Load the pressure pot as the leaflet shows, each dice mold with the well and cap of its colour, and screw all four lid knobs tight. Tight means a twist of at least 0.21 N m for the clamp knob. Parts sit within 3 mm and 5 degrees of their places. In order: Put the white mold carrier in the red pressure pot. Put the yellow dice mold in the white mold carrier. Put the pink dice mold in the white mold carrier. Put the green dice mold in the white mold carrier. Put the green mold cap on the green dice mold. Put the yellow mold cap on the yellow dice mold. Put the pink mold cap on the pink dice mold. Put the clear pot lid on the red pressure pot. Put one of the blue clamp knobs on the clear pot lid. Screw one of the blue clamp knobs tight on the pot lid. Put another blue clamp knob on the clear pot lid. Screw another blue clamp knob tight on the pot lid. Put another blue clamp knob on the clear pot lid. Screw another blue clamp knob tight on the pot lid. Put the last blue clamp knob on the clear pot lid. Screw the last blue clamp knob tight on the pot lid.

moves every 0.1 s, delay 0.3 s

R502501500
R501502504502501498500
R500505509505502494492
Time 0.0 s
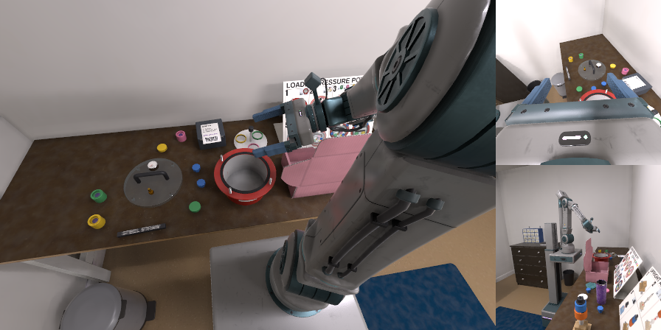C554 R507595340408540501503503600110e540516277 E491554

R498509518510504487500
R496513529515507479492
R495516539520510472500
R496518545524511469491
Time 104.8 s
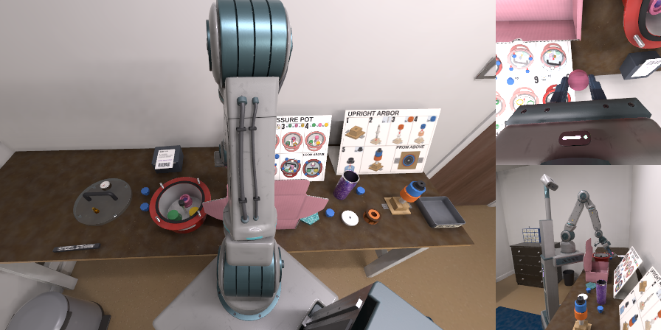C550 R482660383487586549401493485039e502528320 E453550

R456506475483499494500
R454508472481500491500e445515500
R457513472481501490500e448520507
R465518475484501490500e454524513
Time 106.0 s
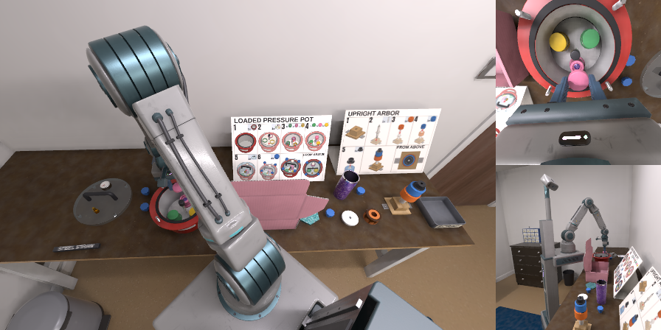C550 R438669363500600500401500485039e466536319 E453550

R501506500
R501513502
R502526504
R503535504
R502538503500500500500
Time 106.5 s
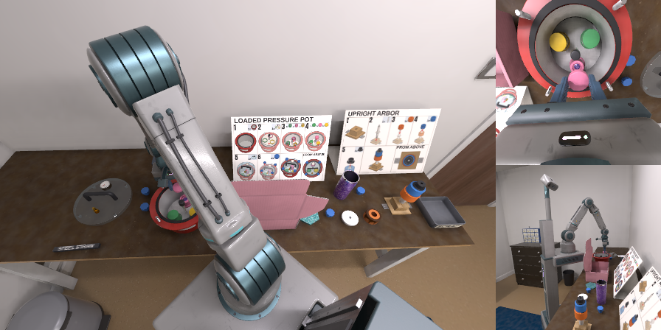C550 R438670364500600500401500485039e465537320 E453550

R502534502
R501525501
R501516500
R501511499
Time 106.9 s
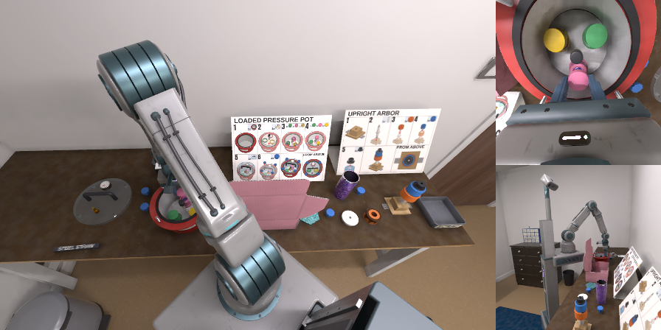C550 R439683365500600500401500485039e461545328 E453550

R501509499
hold
hold
hold
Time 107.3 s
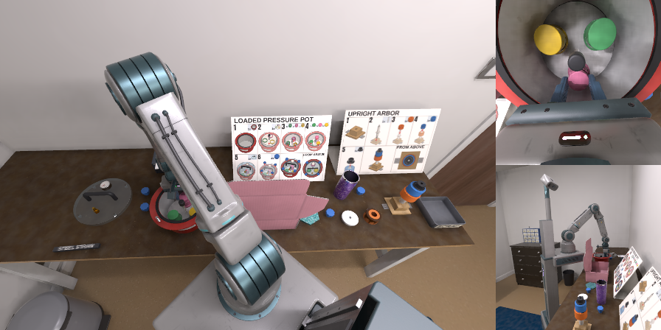C550 R439691366500600500401500485039e458550333 E453550

R501501499500500500515
hold
hold
hold
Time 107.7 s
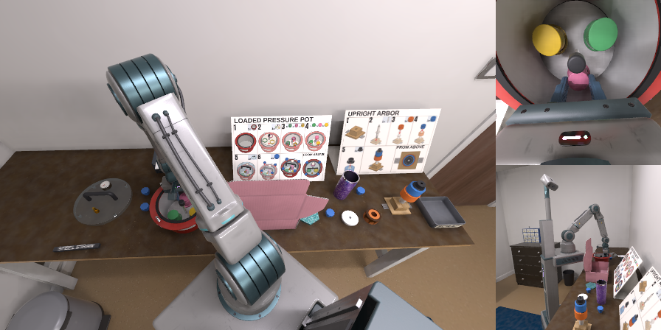C550 R439692366500600500401500485039e458551334 E453550

hold
hold
R501496498
R502491496500500500493
R503484490
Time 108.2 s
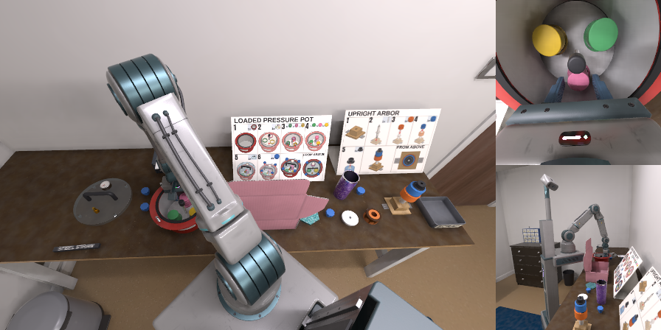C550 R439692366500600500401500485054e458551334 E453550

R503482483500500500495
R503485479
R504492477
R504497481
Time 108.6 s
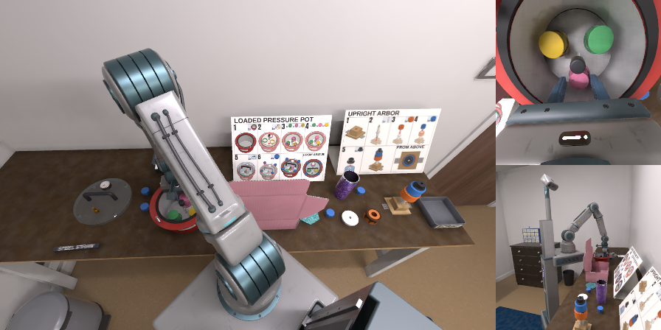C550 R440687363500600500401500485042e459548331 E453550

R503499486
hold
R501500498500500500497
R501501499500500500497
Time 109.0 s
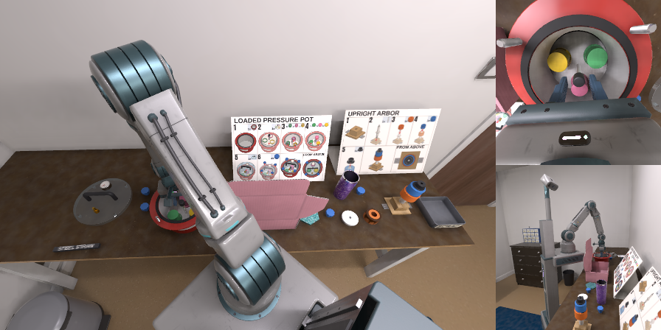C550 R440684355500600500401500485042e460543325 E453550

hold
R501501499500500500460
R501501499500500500460
R501500499500500500469
hold
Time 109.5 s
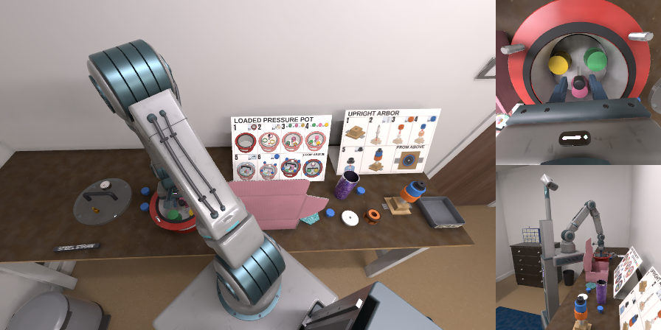C550 R441683354500600500401500485042e460542324 E453550

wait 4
R500499500
R499499500
R499499500
R499500500
hold
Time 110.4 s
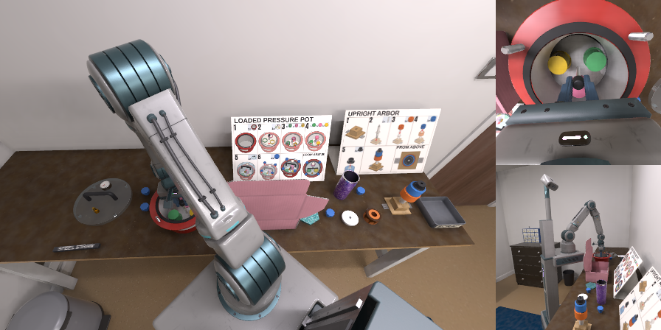C550 R441683354500600500401500485021e460542324 E453550

R501501499
hold
hold
R501501499500500500521
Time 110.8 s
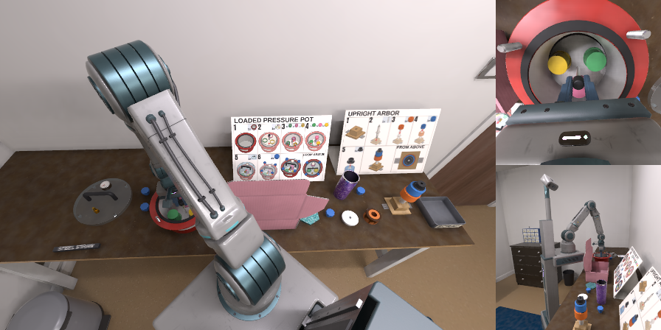C550 R440683354500600500401500485021e460542324 E453550

hold
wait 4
R501494499
R501486499
R500476499501500501500
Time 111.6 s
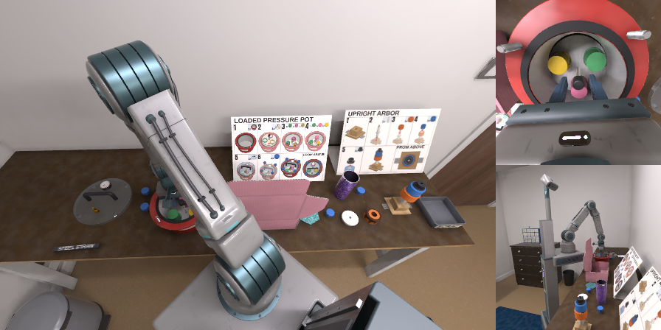C550 R440684354500600500401500485042e460542324 E453550

R496471501502502503500
R483472505508508510500
R467478509514514518500
R451483513518520526500
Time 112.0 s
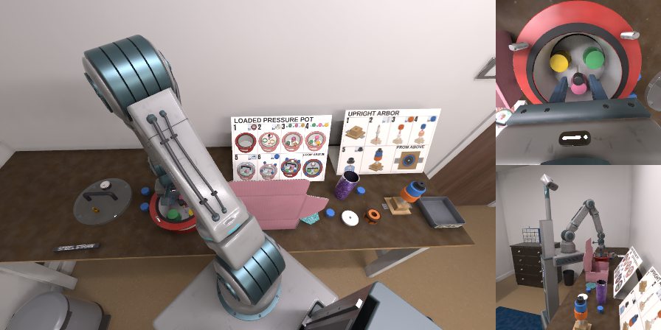C550 R440678354499600501401499485042e462539320 E453550

R442485517518524531500
R438486519514527531500
R437487518507528529500
R435490516499529523500
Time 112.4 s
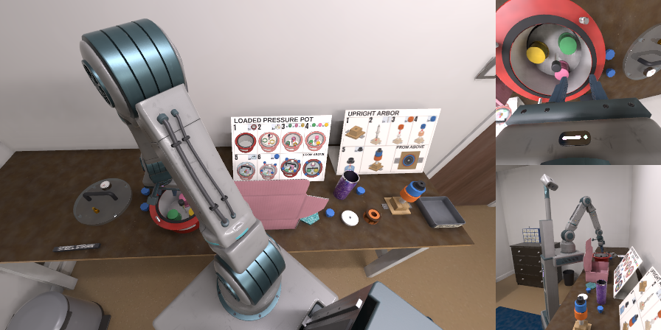C550 R426668358478595520403477501042e469533315 E453550

R437493516491529518500
R439497514485528515500
R443502513482526514503
R448508508477523515500e450528482
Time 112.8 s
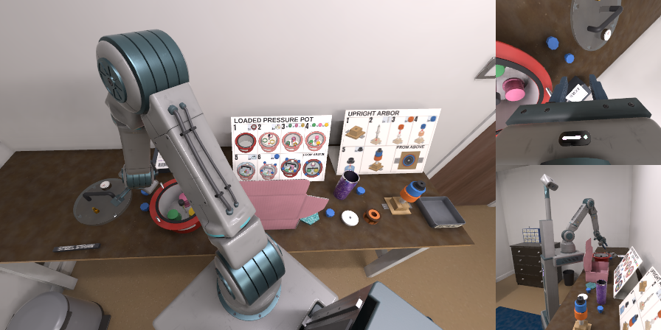C550 R400663366458578545426441532042e465538321 E453550

R449510504472520518500e449532479
R453510500468517521500e463534499
R458513497464514523500e481537527
R470520495463511522500e492540544
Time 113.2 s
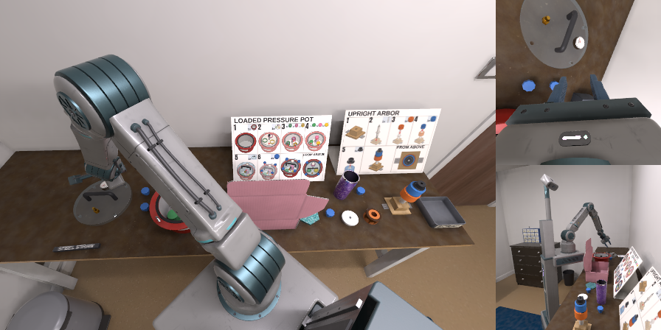C550 R375663373458581541458443571045e449546316 E453550

R477524494466508519500e496544547
R486523495476505514500e496540537
R495520496487502507500e495532524
R500513497e495521512
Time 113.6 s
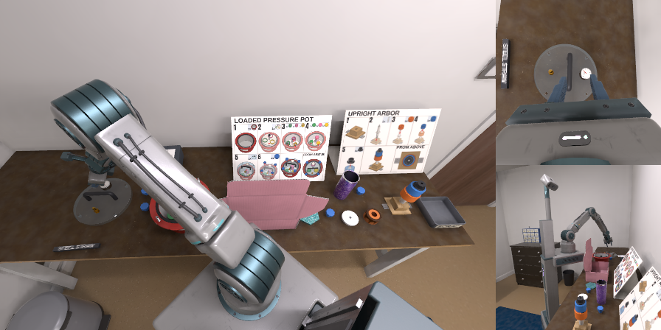C550 R357668372439579511490478597045e441557323 E453550

Re495514506
R503502499500500501500
R503501499
hold
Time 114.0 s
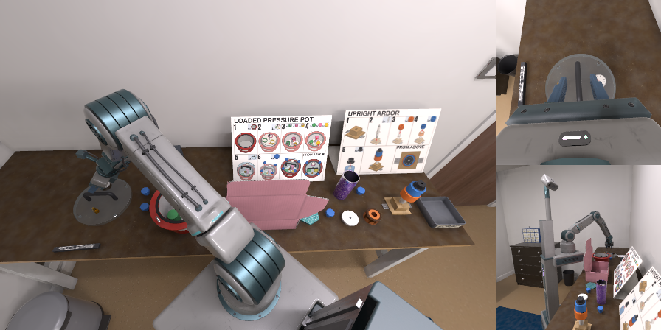C550 R352676371430571497496500600045e441567333 E453550

hold
R500505498
R499511498
R497521498501501500500
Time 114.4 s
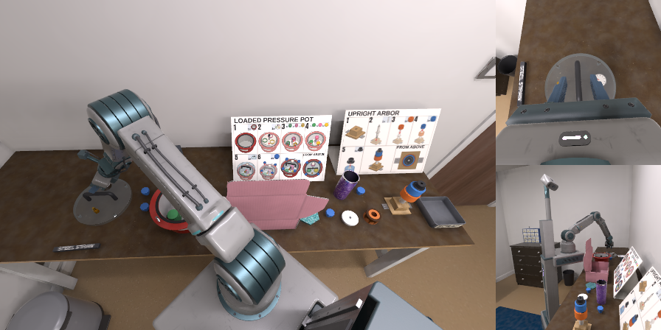C550 R353676371429571497496500600045e441567334 E453550

R495528497
R492529497
R490524497
R492517497
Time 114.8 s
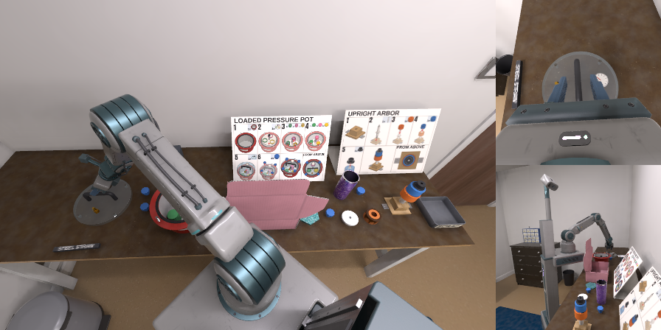C550 R351682371429571498496500600045e440571335 E453550

R495512498
R498506499
hold
hold
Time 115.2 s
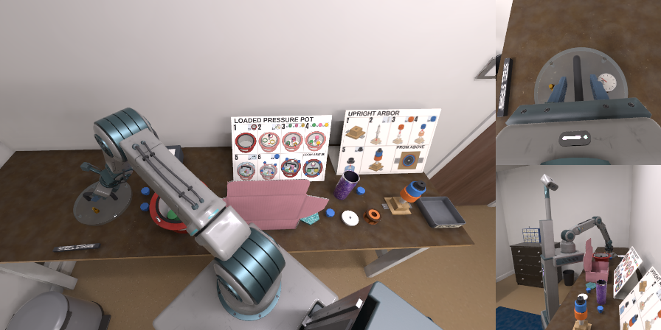C550 R347691370429571498496499600045e436580336 E453550

R502499498500500500460
R502500498500500500460
R502500498500500500460
R502501499500500500485
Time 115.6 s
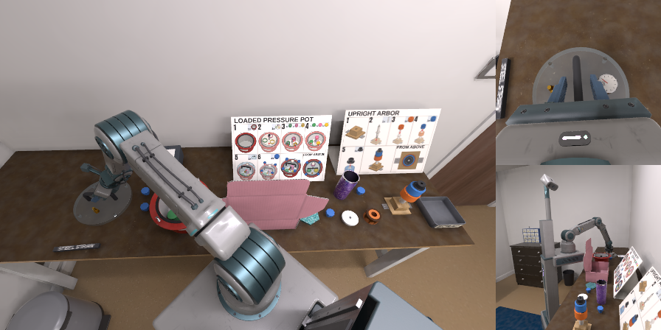C550 R346692370429571498496499600045e435582337 E453550

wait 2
R502496499
R502489499
R504477498e498490492
R507464497e503480491
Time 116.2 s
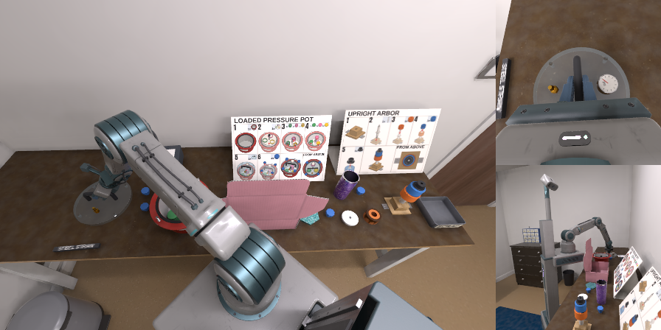C550 R346692370430571498496500600016e435582337 E453550

R520457495501498501500e510472494
R533457494500497501500e519466496
R543459493500497501500e523466497
R546463492500497502500e525467496
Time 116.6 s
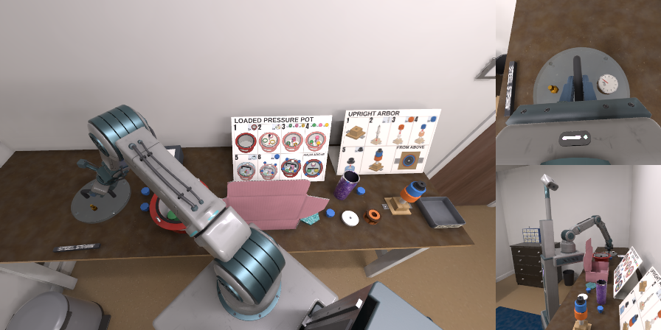C550 R348685370430572497496500600016e437575334 E453550

R547465492501497501500e525470495
R548466492501497501500e526471494
R549467491500498501500
R550469491500498501500
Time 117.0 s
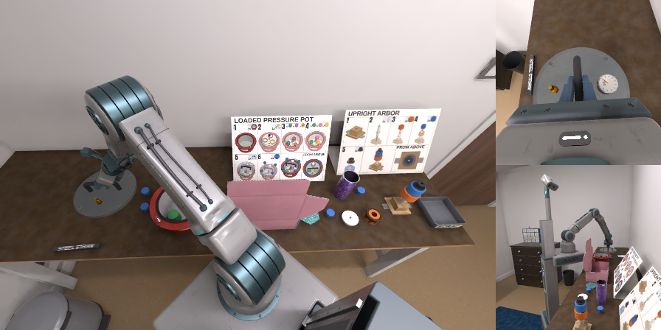C550 R363669367430571494492500600016e448557331 E453550

R552475491500498501500
R555481491500498501500
R557489491500498500500
R557493490500498500500
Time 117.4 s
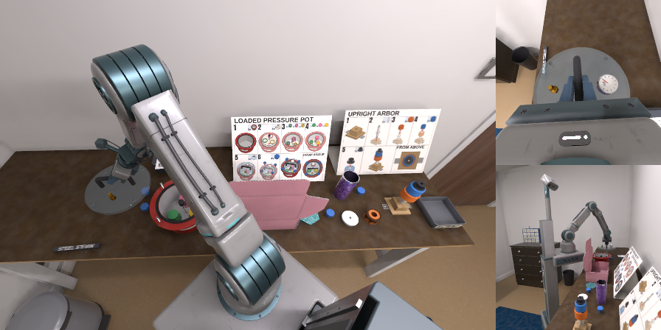C550 R383656364430571492489500599016e461543325 E453550

R558497490
R558497490500499501500
R557497490
R554498490
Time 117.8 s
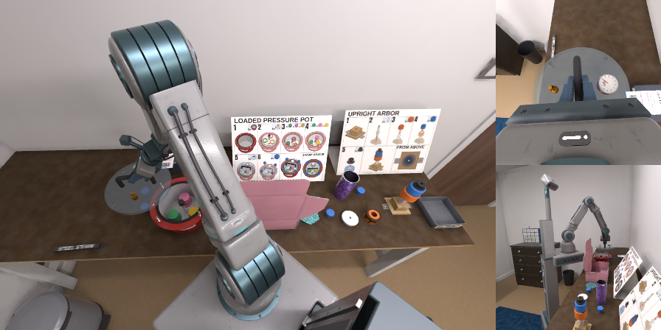C550 R406651359431571490486500599016e473534321 E453550

R546502492
R536505494
R522509496
R511510497
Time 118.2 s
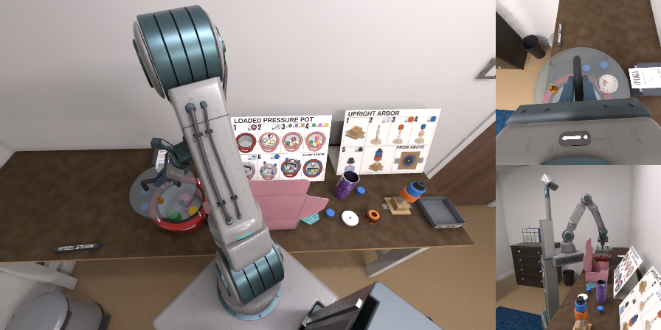C550 R428650355430571489485501599016e483530319 E453550

R504506498
hold
hold
hold
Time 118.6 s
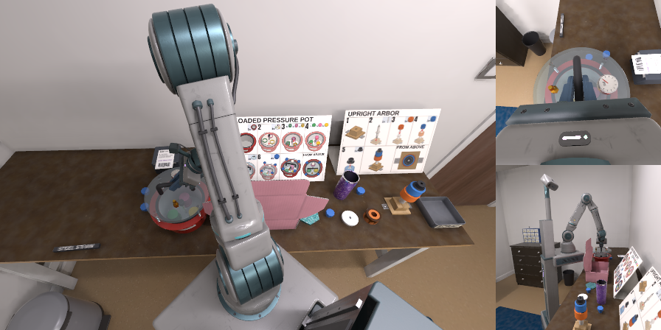C550 R438653353430571489485500599016e485531322 E453550

hold
hold
hold
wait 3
R500501499
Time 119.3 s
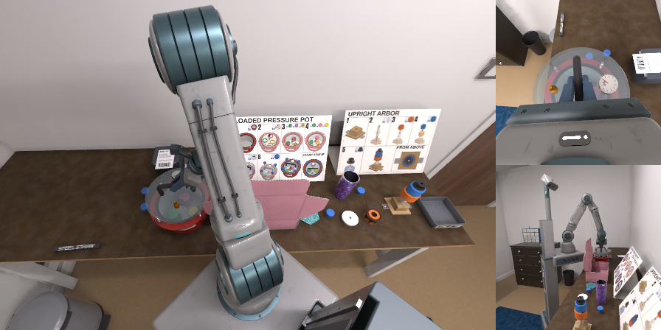C550 R438654353430571489485501599016e485531322 E453550

R498504498
R498505498500499500500
R500505498
R501505498
R502505499
R502506499
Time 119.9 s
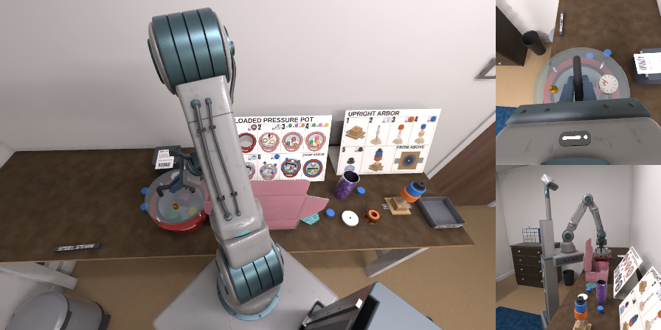C550 R437656353430571489485501599016e484532324 E453550

R502508499
R502509499
R502509499
R502508499
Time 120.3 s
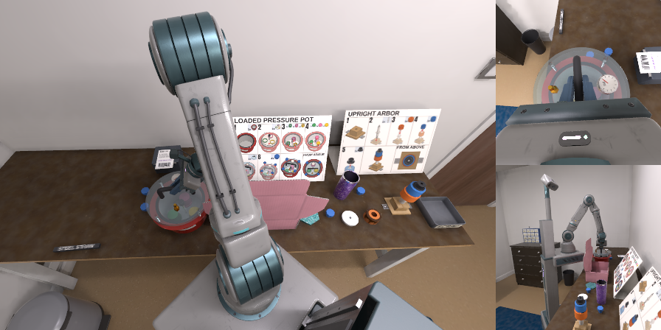C550 R437659353430571488484501599016e483534327 E453550

R502507499
R502503499
hold
hold
